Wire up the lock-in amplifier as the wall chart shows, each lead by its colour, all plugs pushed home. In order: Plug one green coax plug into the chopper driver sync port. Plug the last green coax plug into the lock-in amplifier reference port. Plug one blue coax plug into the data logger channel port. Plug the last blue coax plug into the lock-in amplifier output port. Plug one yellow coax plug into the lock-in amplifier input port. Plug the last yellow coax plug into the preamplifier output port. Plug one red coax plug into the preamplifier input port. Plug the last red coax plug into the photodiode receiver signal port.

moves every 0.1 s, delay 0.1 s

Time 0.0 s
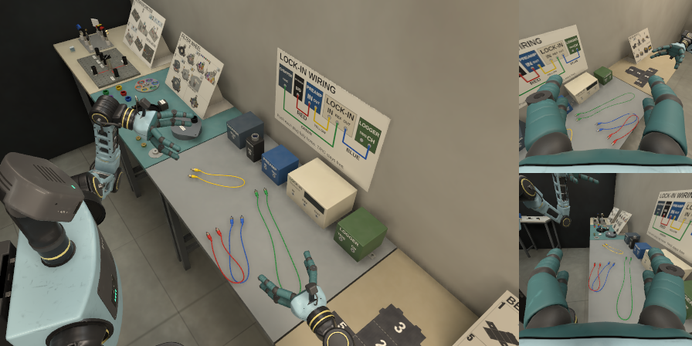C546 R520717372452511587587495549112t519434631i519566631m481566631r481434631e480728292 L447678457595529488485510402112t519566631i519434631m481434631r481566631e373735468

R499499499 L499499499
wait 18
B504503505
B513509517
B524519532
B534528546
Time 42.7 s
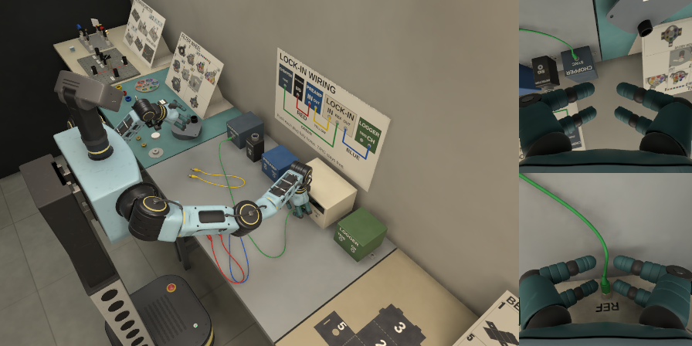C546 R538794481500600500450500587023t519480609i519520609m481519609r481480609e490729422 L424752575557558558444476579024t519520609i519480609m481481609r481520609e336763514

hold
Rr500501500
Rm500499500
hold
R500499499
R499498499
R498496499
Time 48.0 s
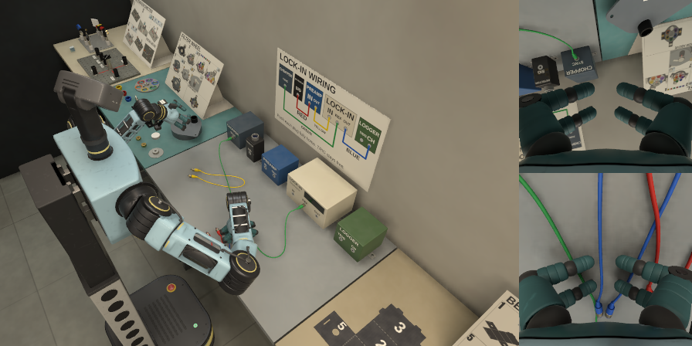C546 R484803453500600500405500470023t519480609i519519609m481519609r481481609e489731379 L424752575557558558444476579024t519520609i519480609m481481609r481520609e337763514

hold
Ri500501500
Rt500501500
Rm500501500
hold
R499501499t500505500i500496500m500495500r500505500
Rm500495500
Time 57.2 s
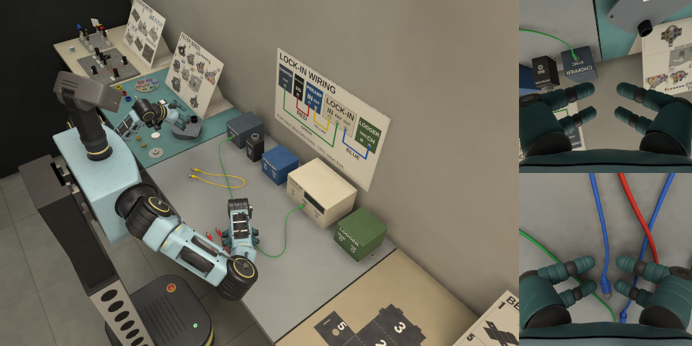C546 R486803448500600501400500491019t519483609i519518608m481518609r481482609e488729374 L424752575557558558444476579024t519520609i519480609m481481609r481520609e337763514

Rt500504501i500496501m500496501r500505501
Rt500504501i500496501m500496501r500505501
Rt500504501i500496501m500495501r500505501
Rt500505500i500496500m500501500r500499500
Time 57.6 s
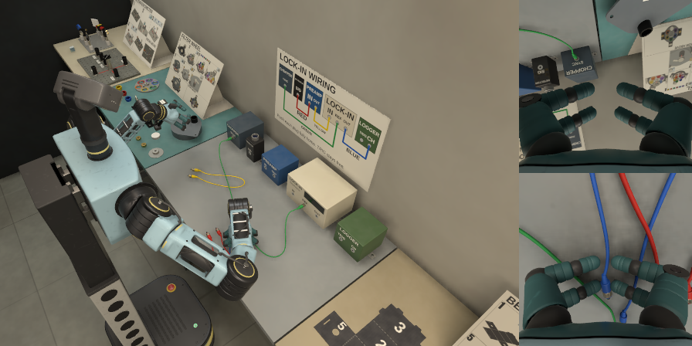C546 R486803448500600501400500491008t519488609i519513609m481513609r481487609e488729374 L424752575557558558444476579024t519520609i519480609m481481609r481520609e337763514

Rt500505500i500495500
Rt500505500i500495500
Rt500504501i500496501
Rt500504501i500496501
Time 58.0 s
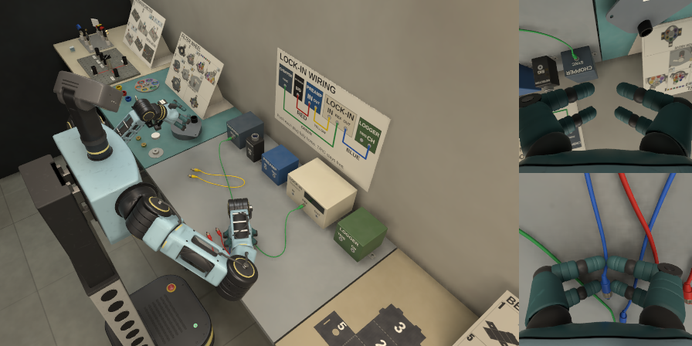C546 R486803448500600500400500491000t519494609i519508609m481514608r481487608e488729374 L424752575557558558444476579024t519520609i519480609m481481609r481520609e337763514

Rt500501500i500499500m500499500r500501500
R499503499500500500500t500502498i500496498m500496498r500505498
Ri500496497m500495498
hold
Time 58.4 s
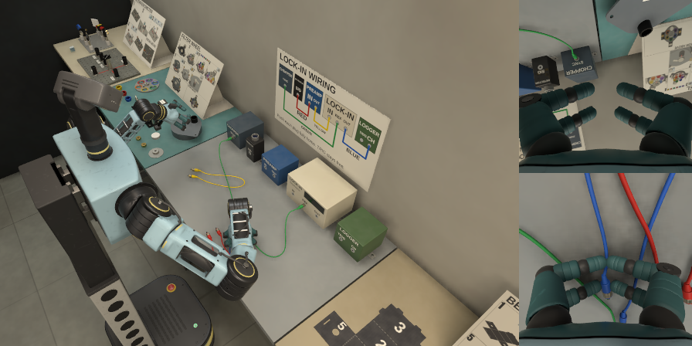C546 R486803448500600500400500491000t519494608i519508608m481513608r481488608e488729374 L424752575557558558444476579024t519520609i519480609m481481609r481520609e337763514

R499501499
R499498499
R499492499
R499485499
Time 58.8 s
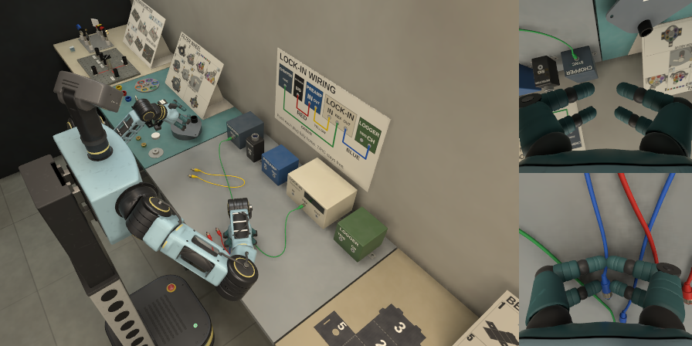C546 R485803448500600500400500491000t519494609i519508608m481513608r481488608e488729374 L424752575557558558444476579024t519520609i519480609m481481609r481520609e337763514

R499480499
R499478499
R499482499
R500487499
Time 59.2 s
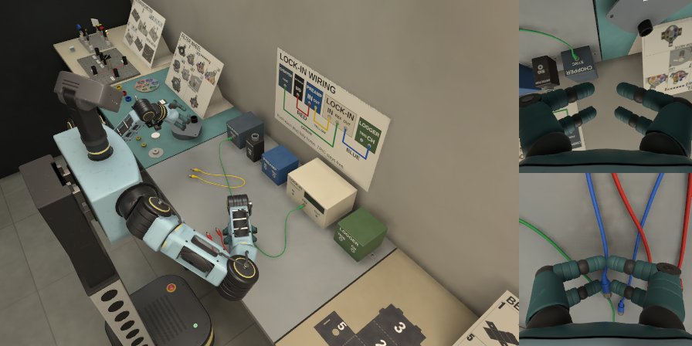C546 R485797448500600500400500491000t519494609i519508608m481513608r481488609e489727373 L424752575557558558444476579024t519520609i519480609m481481609r481520609e337763514

hold
hold
hold
hold
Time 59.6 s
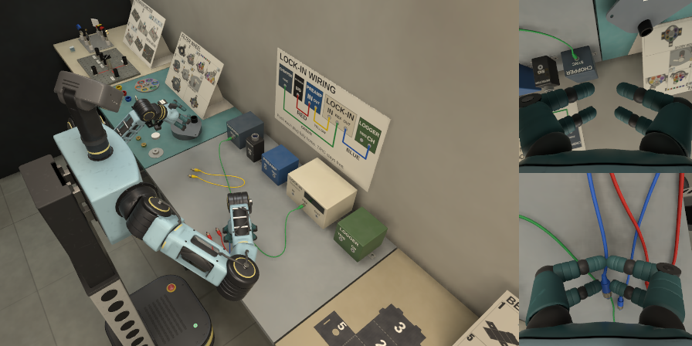C546 R486795448500600500400500491000t519494609i519508608m481513608r481488609e489726372 L424752575557558558444476579024t519520609i519480609m481481609r481520609e337763514

hold
B500494500
B500485500
B500473500
B499463500
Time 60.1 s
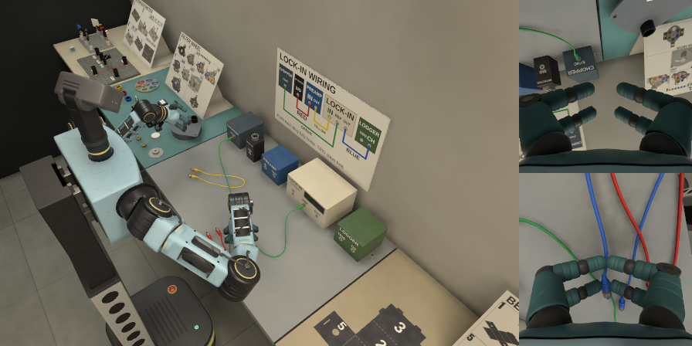C546 R488795444500600500400500491000t519494609i519508608m481513608r481488609e492726368 L427753572557558558444476579024t519520609i519480609m481481609r481520609e340763509

B499454500
B499446499
B499440499
B499437500
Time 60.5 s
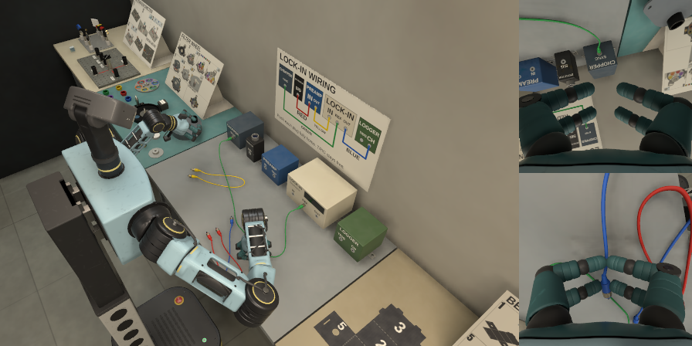C546 R502795425500600500400500491000t519494609i519508608m481513608r481488609e505726350 L441752553557558558444476579024t519520609i519480609m481481609r481520609e354763492

B500435500
B500435499
B499437499
B499441500
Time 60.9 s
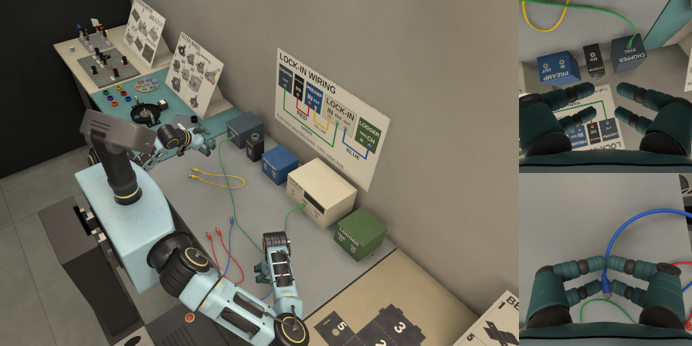C546 R521796401500600500400500491000t519494609i519508608m481513608r481488609e522726328 L460752529557558558444476579024t519520609i519480609m481481609r481520609e370763470

B499447500
B499455499
B499464499
B500475500
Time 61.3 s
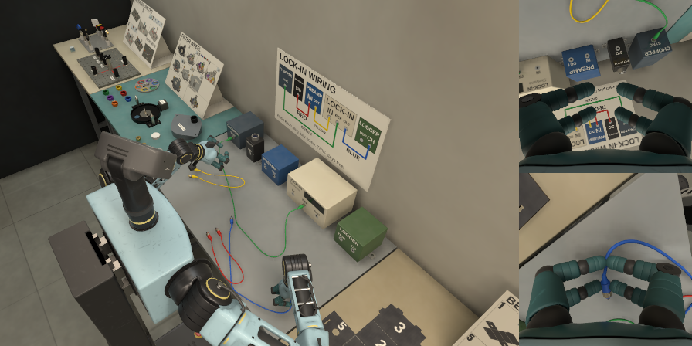C546 R531796387500600501400500492000t519494609i519508608m481513608r481488609e533726312 L470752515557558558444476579024t519520609i519480609m481481609r481520609e382763454

B500486500
hold
hold
hold
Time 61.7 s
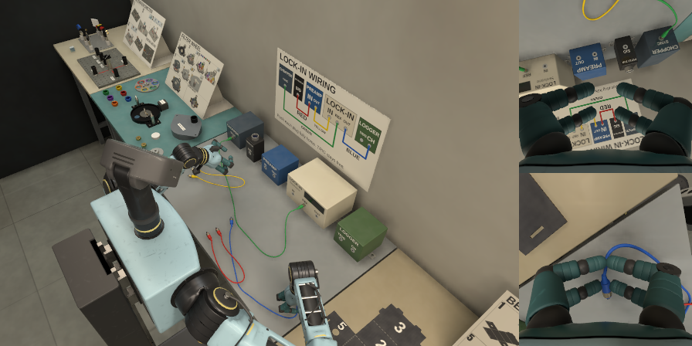C546 R533795385500600500400500491000t519494609i519508608m481513608r481488609e536726310 L472752513557558558444476579024t519520609i519480609m481481609r481520609e384763452

hold
hold
hold
hold
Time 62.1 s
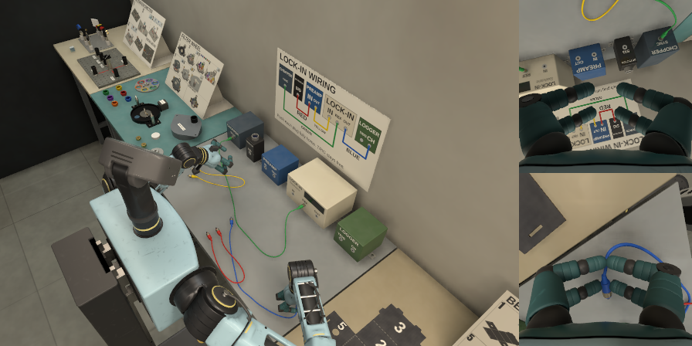C546 R533795385500600500400500492000t519494609i519508608m481513608r481488609e535726309 L472752513557558558444476579024t519520609i519480609m481481609r481520609e384763452

hold
R499496500
R499491499
R500483500500501500500
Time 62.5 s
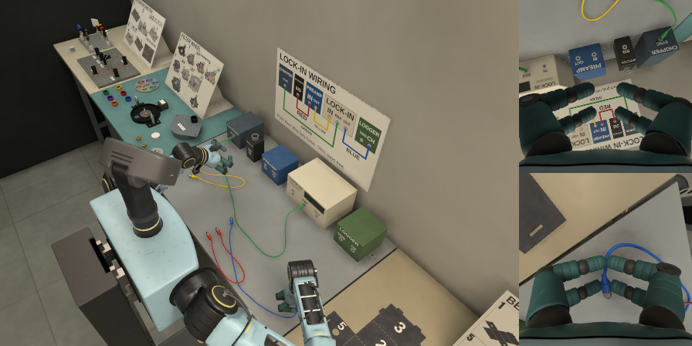C546 R533795385500600500400500492000t519494609i519508608m481513608r481488609e535726309 L472752513557558558444476579024t519520609i519480609m481481609r481520609e384763452

R502478502500502500500
R509480509500509500500
R517486518500517500500
R529492531500529500500
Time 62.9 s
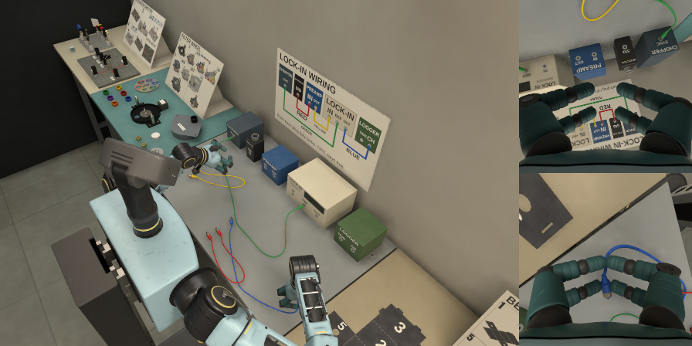C546 R535789387500600500400500499000t519494608i519508608m481513608r481488609e537725311 L472752513557558558444476579024t519520609i519480609m481481609r481520609e384763452

R539496542500539500500
R547498550500546500500
R551499555500549500500
R552499557500550499500
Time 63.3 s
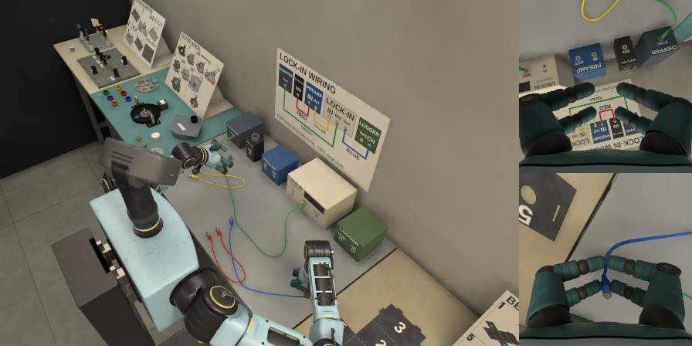C546 R548788401499600499409499541000t519494608i519508609m481512608r481488609e539730325 L472752513557558558444476579024t519520609i519480609m481481609r481520609e384763452

R552499557501550499500
R548501553501545498500
R543505546501538498500
R534511535501526498500
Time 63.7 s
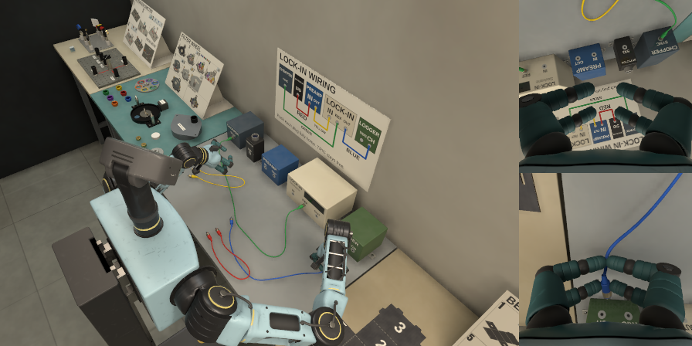C546 R563789418499600499439500579000t519494608i519508609m481512608r481488609e539731346 L472752513557558558444476579024t519520609i519480609m481481609r481520609e384763452

R526516525501516498500
R518515515
R511512508
R506507503
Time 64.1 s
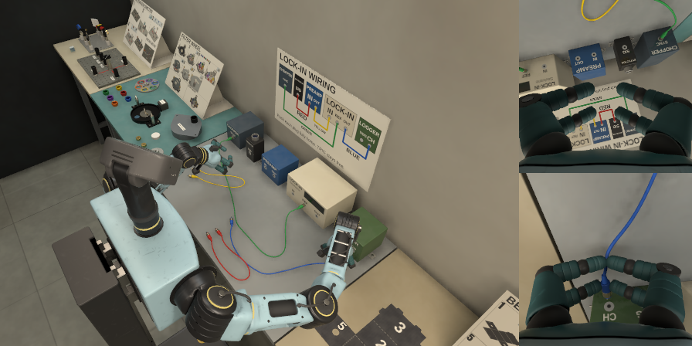C546 R570793425499600500451500587000t519494608i519508609m481512608r481488609e537731356 L472752513557558558444476579024t519520609i519480609m481481609r481520609e384763451

R503504501500500499500
hold
hold
hold
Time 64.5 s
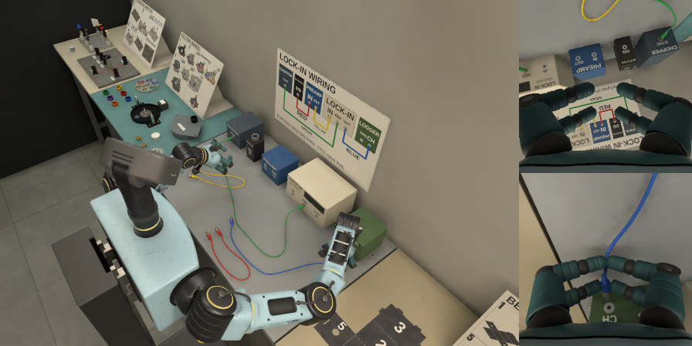C546 R571794426500600500451500587000t519494608i519508609m481512608r481488609e537731357 L472752513557558558444476579024t519520609i519480609m481481609r481520609e384763451

hold
hold
hold
R499499498
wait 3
R501499500
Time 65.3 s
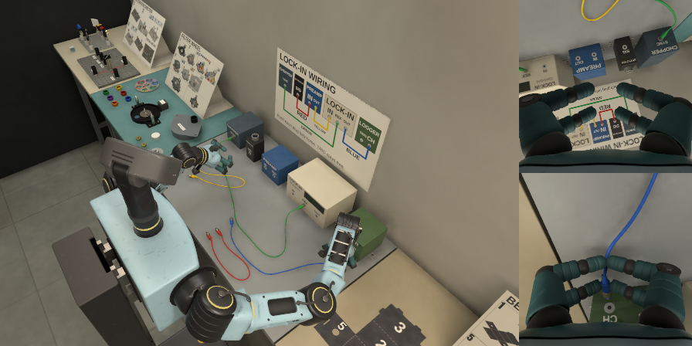C546 R571794425500600500451500587000t519494608i519508609m481512608r481488609e537731357 L472752513557558558444476579024t519520609i519480609m481481609r481520609e384763451

R503499501
R507499504
R510499505
R509499505
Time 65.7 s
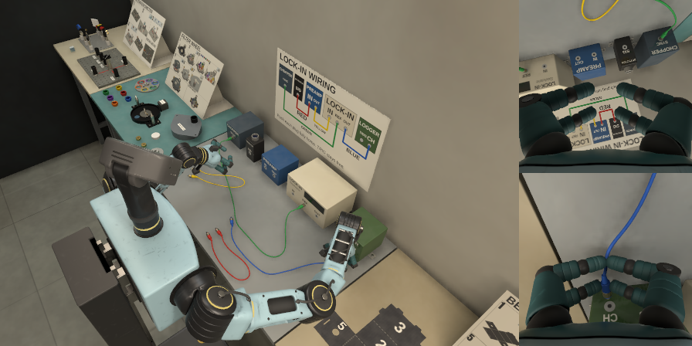C546 R573794426500600500451500587000t519494608i519508609m481512608r481488609e536730359 L472752513557558558444476579024t519520609i519480609m481481609r481520609e384763451

R507500504
R506499503
R506499503
R505499503
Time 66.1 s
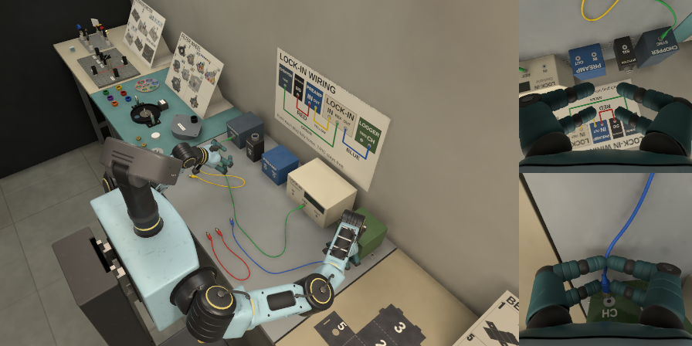C546 R575794428500600500451500587000t519494608i519508609m481512608r481488609e536729363 L472752513557558558444476579024t519520609i519480609m481481609r481520609e384763451

hold
R502499501
R501499500
hold
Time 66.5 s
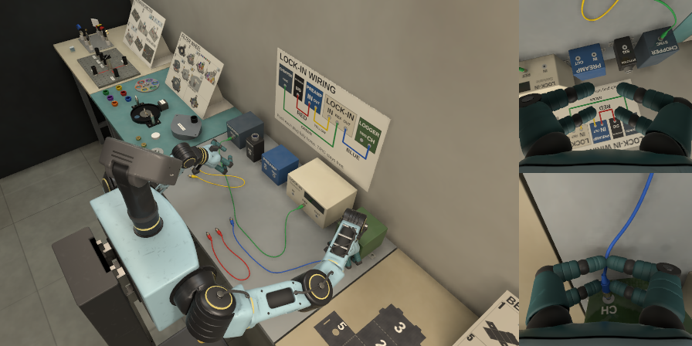C546 R576794429500600500451500587000t519494608i519508609m481513608r481488609e535728365 L471752513557558558444476579024t519520609i519480609m481481609r481520609e384763451

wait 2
Rt500505497i500492495m500493495r500508495
R501499500t500508494i500487490m500487491r500513490
R503499501t500510491i500484486m500484487r500516486
R505499503t500510491i500484486r500516487
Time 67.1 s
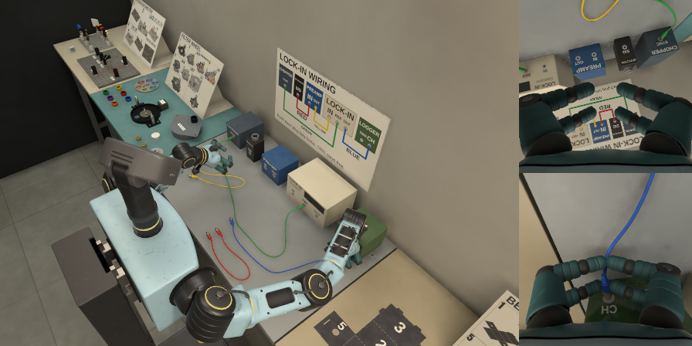C546 R576794429500600500451500587000t519495608i519508608m481511608r481489608e535728365 L472752513557558558444476579024t519520609i519480609m481481609r481520609e384763452

R506499504
R507499504
R507500504
hold
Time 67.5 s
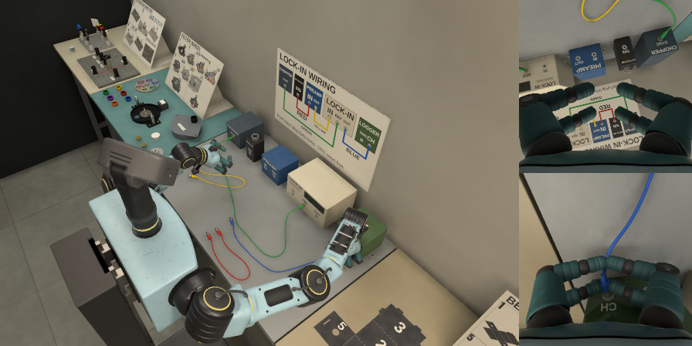C546 R577794430500600500451500587000t519495608i519507608m481511608r481489608e534727369 L471752513558558558444476579024t519520609i519480609m481481609r481520609e384763452

hold
hold
hold
R503499501
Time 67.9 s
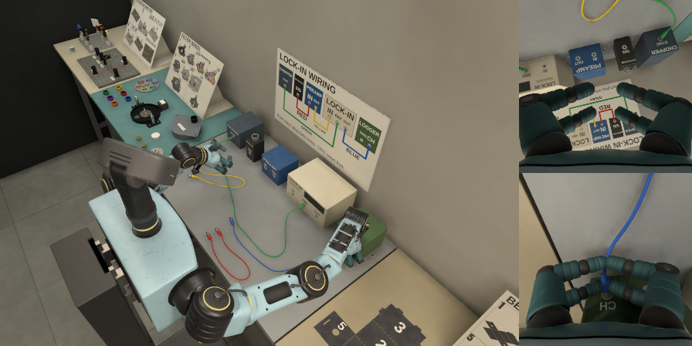C546 R578794430500600500451500587000t519495608i519507608m481511607r481489608e533726370 L471752513558558558444476579024t519520609i519480609m481481609r481520609e384763452

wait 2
R502499500
R500499499
R499499498
R498499498
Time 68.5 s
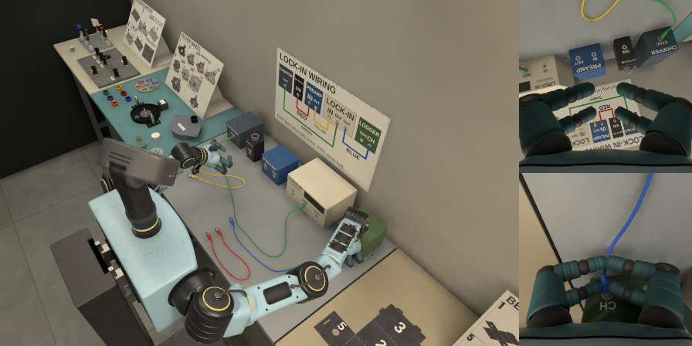C546 R578794430501600500451500587000t519495608i519507608m481511607r481489608e534727369 L471752513557558558444476579024t519520609i519480609m481481609r481520609e384763452

hold
R498499498
hold
hold
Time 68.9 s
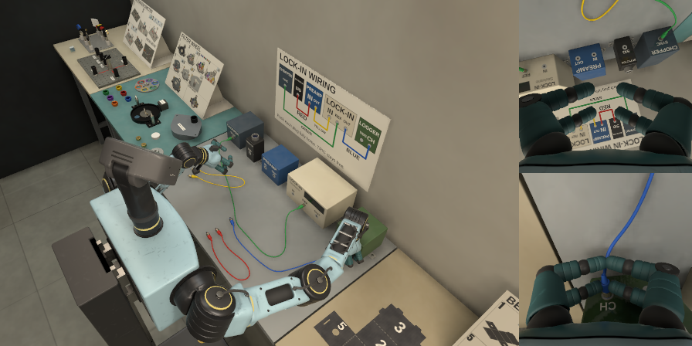C546 R578794430501600500451500587000t519495608i519507608m481511608r481489608e534727368 L472752513557558558444476579024t519520609i519480609m481481609r481520609e384763452

R499499498
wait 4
R498499497
hold
hold
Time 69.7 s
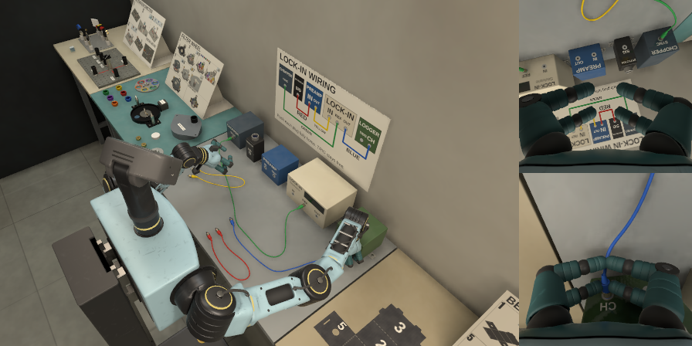C546 R578794430500600500451500587000t519495608i519507608m481511608r481489608e534727367 L472752513557558558444476579024t519520609i519480609m481481609r481520609e384763451

hold
hold
Ri500485487 L498500497498499500500
Rt500504495i500491491m500490492r500510491 L496503496495497500500
R499499498t500494499i500503498m500500498r500500498 L492510493486492499500
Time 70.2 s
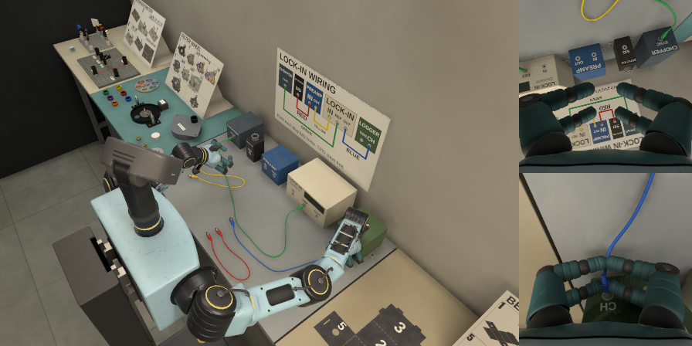C546 R578794430500600500451500587000t519495608i519507608m481511608r481489608e534727367 L471752513557559558444477579024t519520609i519480609m481481609r481520609e384763451

Rt500490501i500512501m500508501r500492501 L488517490477486499500
Rt500486502i500514502m500509501r500491501 L484524486469478499500
R499498498t500489502m500508502r500491502 L481528484464473501500
R498496498t500494501i500505501m500504501r500496501 L481530483461468503500
